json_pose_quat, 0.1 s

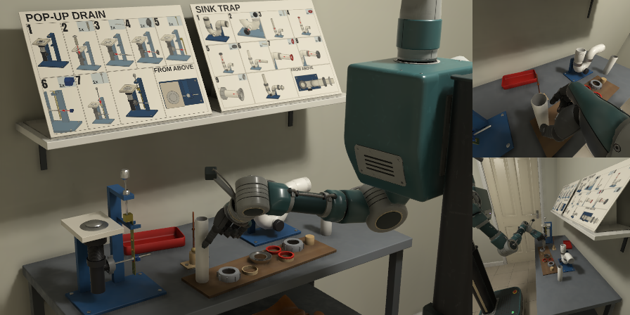R 502 121 122, 46 34 -82, 58 -82 -2, 30, tips 15 16 124, 15 78 126, 6 43 74, -10 40 66, -21 39 59. Base. Camera -657 998 757, 74 -61 -29, -64 -77 0
{"arm": {"position": [0.502, 0.121, 0.122], "rotation": [0.099, -0.908, -0.287, -0.287], "gripper": 0.030, "thumb": [0.015, 0.016, 0.124], "index": [0.015, 0.078, 0.126], "middle": [0.006, 0.043, 0.074], "ring": [-0.010, 0.040, 0.066], "little": [-0.021, 0.039, 0.059]}, "base": [0.000, 0.000, 0.000]}

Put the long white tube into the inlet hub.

{"arm": {"position": [0.513, 0.130, 0.120], "rotation": [0.100, -0.908, -0.287, -0.288], "little": [-0.021, 0.040, 0.059]}}
